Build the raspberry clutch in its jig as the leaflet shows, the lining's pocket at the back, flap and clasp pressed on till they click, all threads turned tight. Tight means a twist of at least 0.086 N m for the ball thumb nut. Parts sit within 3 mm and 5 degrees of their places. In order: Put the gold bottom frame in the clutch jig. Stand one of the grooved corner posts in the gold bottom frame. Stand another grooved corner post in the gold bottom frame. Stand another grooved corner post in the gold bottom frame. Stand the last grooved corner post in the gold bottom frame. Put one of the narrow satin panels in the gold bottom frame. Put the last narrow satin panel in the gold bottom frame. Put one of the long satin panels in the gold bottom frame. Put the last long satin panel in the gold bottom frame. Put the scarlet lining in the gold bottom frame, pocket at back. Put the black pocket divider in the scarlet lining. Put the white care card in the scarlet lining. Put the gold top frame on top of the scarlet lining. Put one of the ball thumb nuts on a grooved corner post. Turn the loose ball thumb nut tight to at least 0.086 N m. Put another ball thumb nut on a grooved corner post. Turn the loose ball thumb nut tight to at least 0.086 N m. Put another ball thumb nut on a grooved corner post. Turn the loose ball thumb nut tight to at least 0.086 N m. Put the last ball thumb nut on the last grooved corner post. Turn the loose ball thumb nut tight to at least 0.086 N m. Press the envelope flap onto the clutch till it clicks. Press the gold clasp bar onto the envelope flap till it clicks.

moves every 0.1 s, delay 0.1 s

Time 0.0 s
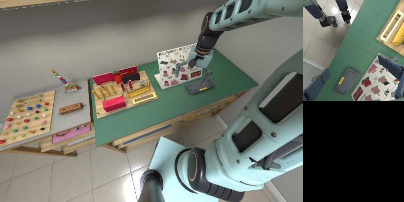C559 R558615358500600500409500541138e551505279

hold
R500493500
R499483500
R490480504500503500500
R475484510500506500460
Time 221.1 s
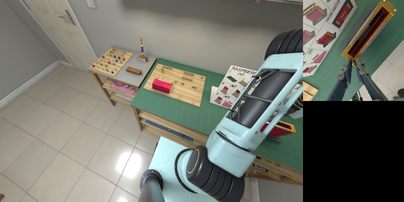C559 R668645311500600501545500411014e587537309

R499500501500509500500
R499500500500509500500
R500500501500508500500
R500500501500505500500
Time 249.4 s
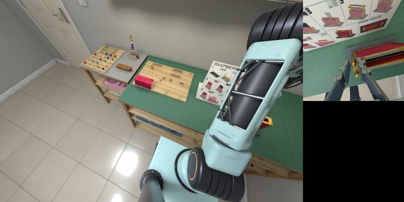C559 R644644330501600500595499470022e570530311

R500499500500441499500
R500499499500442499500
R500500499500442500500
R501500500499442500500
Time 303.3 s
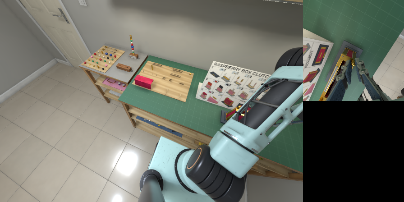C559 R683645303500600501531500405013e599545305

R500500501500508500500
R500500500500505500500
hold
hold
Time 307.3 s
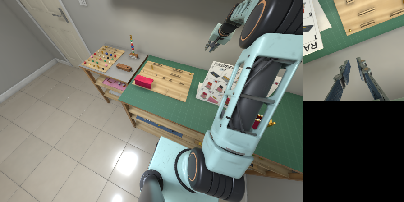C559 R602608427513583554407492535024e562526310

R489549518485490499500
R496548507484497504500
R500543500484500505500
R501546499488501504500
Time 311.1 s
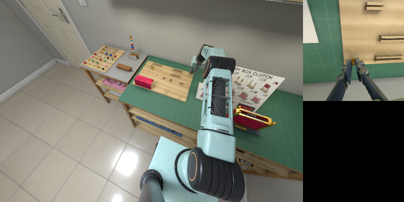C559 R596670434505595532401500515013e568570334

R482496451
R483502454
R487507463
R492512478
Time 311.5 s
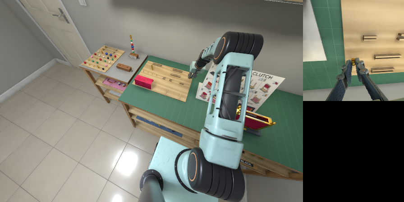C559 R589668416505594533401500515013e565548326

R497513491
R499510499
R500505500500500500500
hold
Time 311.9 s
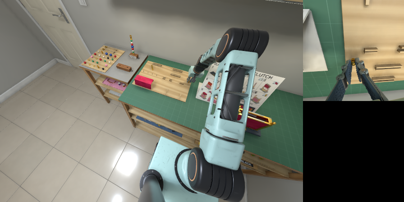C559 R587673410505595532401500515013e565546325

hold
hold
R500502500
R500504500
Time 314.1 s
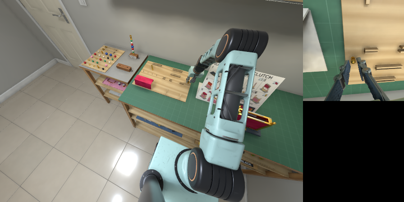C559 R587672410505595531401500515024e565547325

R500483504482500503500
R501491503480500503500
R501498502481500502500
R501506501489500501500
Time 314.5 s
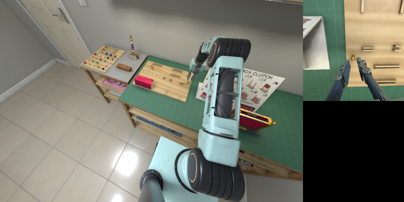C559 R587666411501600506401500515024e564555330

R500511500
hold
R500503500
hold
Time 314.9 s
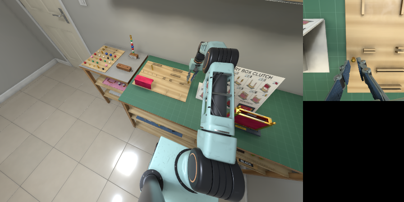C559 R587669411500600500401500515024e564564333

hold
R500506500
R500512499
R500516499
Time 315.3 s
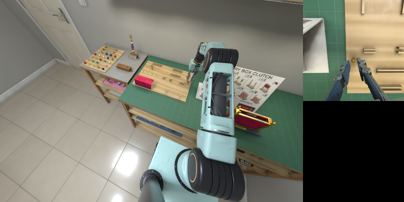C559 R587671411500600500401500515024e564565333

R500514500
R500510500
R500504501
R500501500
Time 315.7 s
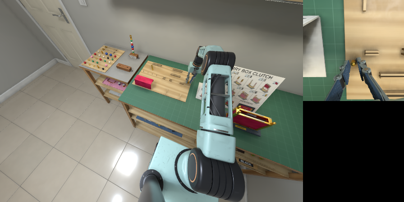C559 R587676411500600500401500515024e564568334

hold
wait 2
R500500500500500500477
hold
hold
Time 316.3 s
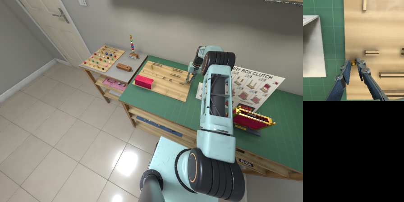C559 R587676411500600500401500515016e564568334

hold
hold
hold
hold
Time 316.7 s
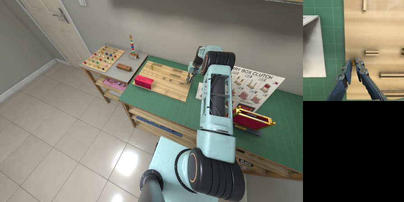C559 R587676411500600500401500515013e564568334

hold
R500489500
R500477500
R500459500
R500448499
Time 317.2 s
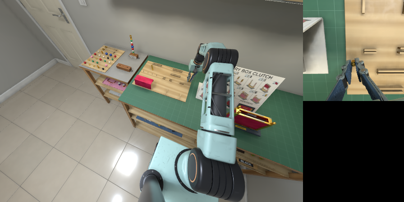C559 R587669411500600501401500515013e564565333

R500438499
R500436499
R500437500503500499500
R500437501508500498500
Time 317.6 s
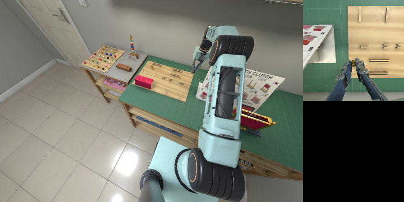C559 R587643411500600502401500515013e563552329

R501434500516500496500
R503436497521499494500
R513444487513493494500
R523457476500487495500
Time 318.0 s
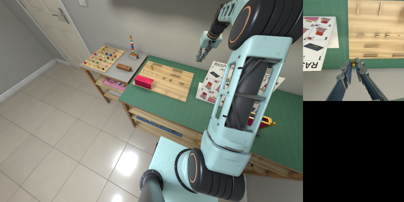C559 R588615410507596526401504513013e559528313

R536476466491480496500
R543491457488475497500
R547500454488473498500
R547503453488472499500
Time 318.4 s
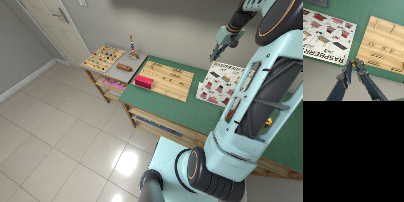C559 R604606394506598517402509481013e565521303

R545503454488473500500
R545503454489473501500
R544503455492473502500
R545503454495473502500
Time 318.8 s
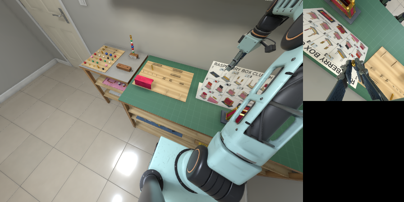C559 R624607374501600502419503442013e576522299

R544502455498474501500
R546502455500473500500
R545502456500473500500
R545503455500473499500
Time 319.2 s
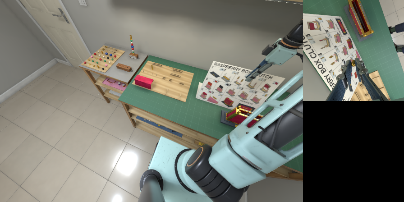C559 R644608355499600500448500415013e586521291

R546503454500473499500
R545502455500473500500e519505483
R545502455499473500500
R545503455499472499500
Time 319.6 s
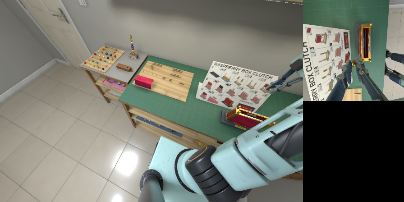C559 R664609335499600500486500401013e594522282

R545506455500471499500
R542512458500472500500
R533530468500480500500
R522547479500489499500
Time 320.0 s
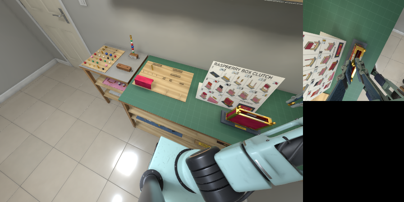C559 R684616315499600500529500404013e608530273

R510554490500496499500
R503551497
R500539501e511512497
R499526501
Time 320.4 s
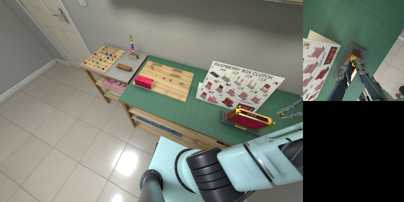C559 R686637312499600500532500405013e614537272

R500511500
hold
R500500500
hold
R500501500
R499505501
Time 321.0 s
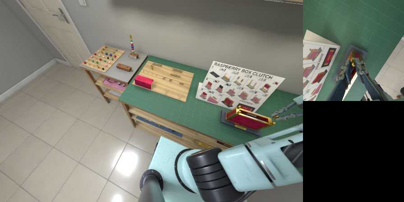C559 R686640312500600500532500405013e615538272

R499509501
R500509501
R500506500
R500504500
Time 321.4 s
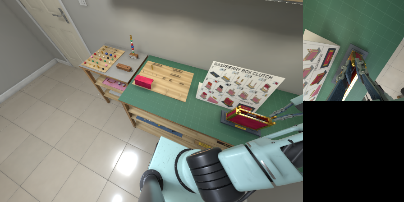C559 R686643312500600500532500405013e616539272

R500503500
R500503500
R500503500
R500502500
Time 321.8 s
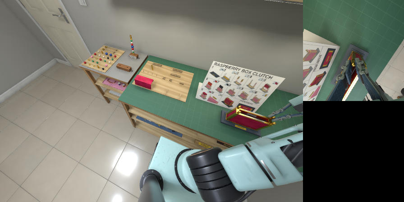C559 R686645312500600500532500405013e616540272

hold
hold
R500503500500524500500
R500503500500547500500
R500503500500555500500
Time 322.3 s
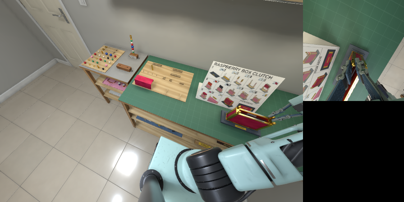C559 R686645312500600500518500402013e616540273

R500503500500558500500
R500503500499557500500
R500503500499557500500
R500503500500556500500
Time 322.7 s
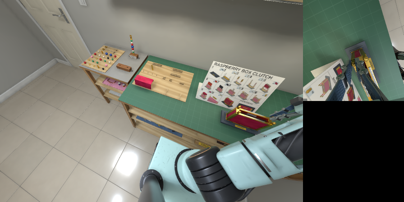C559 R686645312500600500439500421013e613539278

R500503500500556500500
R500503501500558501500
R500503501500558501500
R499503501499557500500
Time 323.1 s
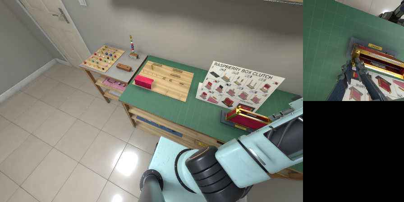C559 R687645312500600500400500493013e611539283

R499503501499557500500
R500503501500557501500
R500503501500558501500e494506516
R499503501500556500500
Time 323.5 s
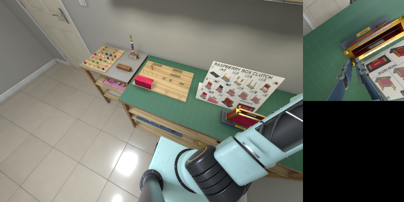C559 R686645312500600500430500571013e609540289

R499503501500557500500
R499503501500558501500
R499503501500558501500
R499503501500558501500
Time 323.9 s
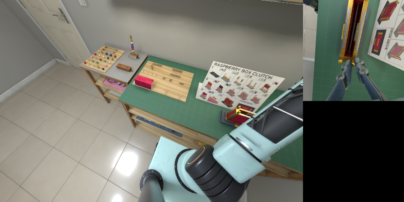C559 R686645312500600500506500600013e606542295

R499503501500556500500
R499503501500557500500
R499503501500558501500e495511515
R500502501500558501500
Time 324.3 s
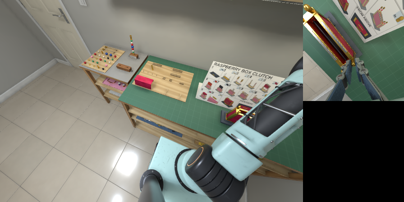C559 R686645312500600500579500561013e604545300

R499502501499557501500
R499502501499558501500
R500501502500557501500
R500501502500557500500
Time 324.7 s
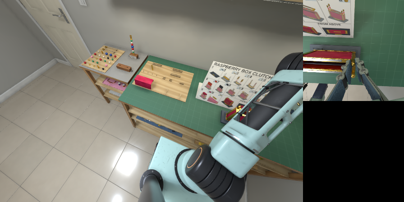C559 R686645312500600500598500480013e602549305

R500500501500557500500
R499500501500558501500
R499499501500554501500e497512510
R500499501500532500500
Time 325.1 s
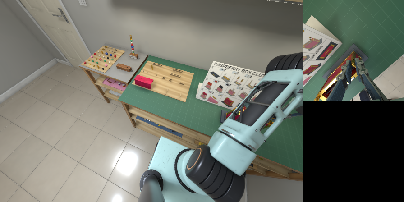C559 R686645312500600500548500412013e601552308

R500499501500511500500
hold
hold
R499499501500500500510
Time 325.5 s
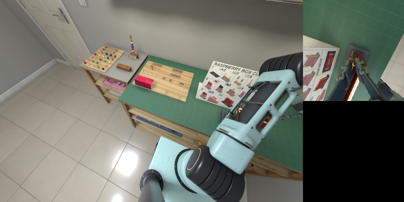C559 R686645312500600500521500402013e600554310

R499499501500500500509
hold
hold
R501501499500496500500
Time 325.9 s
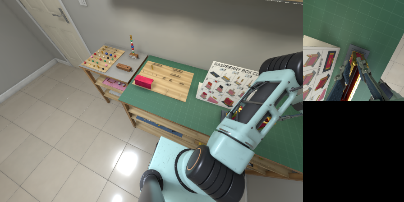C559 R686645313500600500521500402022e600554310

R500501499500476500500
R500501499500454500500
R500501499500443500500
R501500500500442500500
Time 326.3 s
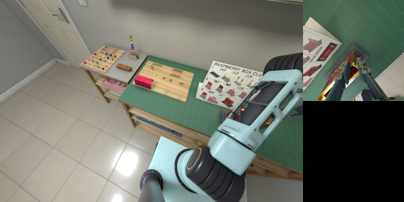C559 R686645312500600500562500422022e601552309

R500500501500441500500
R500500500501443499500
R500500499501443500500e502492491
R500499499500441500500
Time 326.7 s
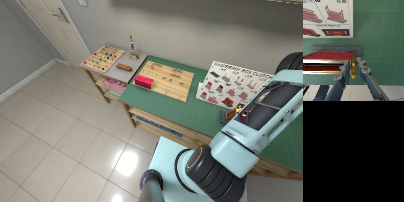C559 R686645312500600500600500498022e603548304

R500500500500442500500
R500500500500442500500
R500500500500443500500
R500500500500442500500
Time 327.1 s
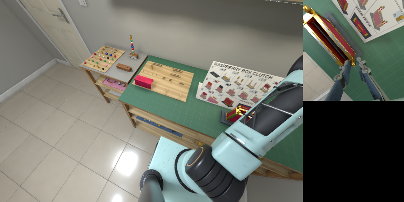C559 R686645312500600499566501575022e604545300

R500500500501441500500
R500500500501443500500
R500499500500443500500
R500500500500442500500
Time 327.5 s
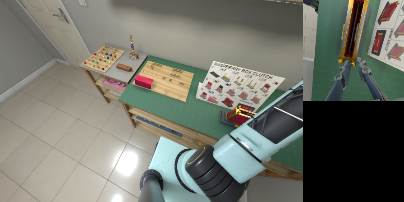C559 R686645312500600500484500599022e607542294

R500500500500442500500
R500500499500443500500e503496490
R500500500500442500500
R500500500500443500500
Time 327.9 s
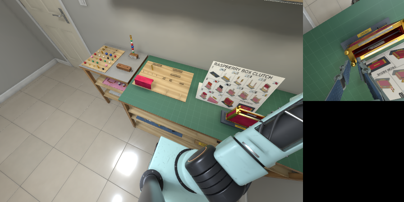C559 R686645312500600499414500551022e609540289

R500500500501441500500
R500500500501441500500
R500500500500443500500
R500500500500442500500
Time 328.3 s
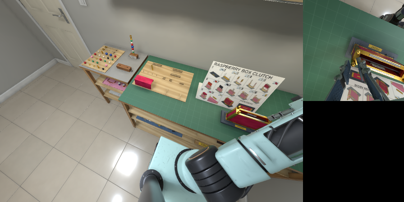C559 R686645312500600500410500457022e612539281

R500500500500441500500
R500500499500441500500
R500500499500442500500
R500500500500444500500
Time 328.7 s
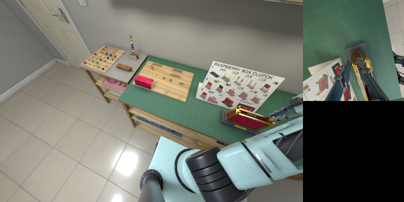C559 R686645312500600500476500403022e615539275

R500500500500450500500
R500500500500458500500
R500500500500463501478e509506482
R500500500500478501500
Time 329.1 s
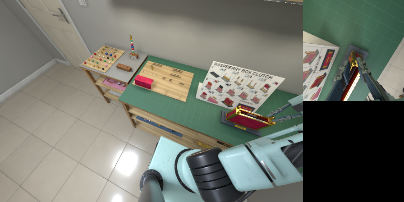C559 R686645312500600499535499406022e616540272

R501500499501492500500
hold
hold
hold
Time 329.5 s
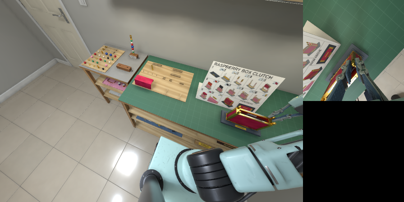C559 R686645312500600500548500412014e618541268

hold
hold
hold
hold
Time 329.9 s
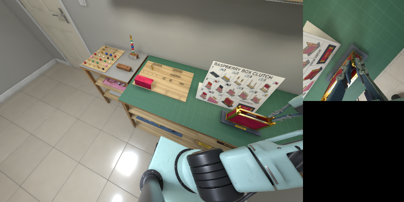C559 R686645312500600500547500412013e618541268

hold
R500500500500524500500
R500500500500549500500
R500500500500558500500
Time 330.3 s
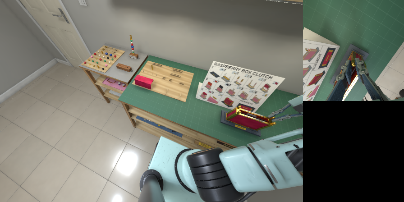C559 R686645312500600500525500403013e618541269

R500500500500559500500
R500500500500558500500
R500500500500559500500
R500500500499559500500
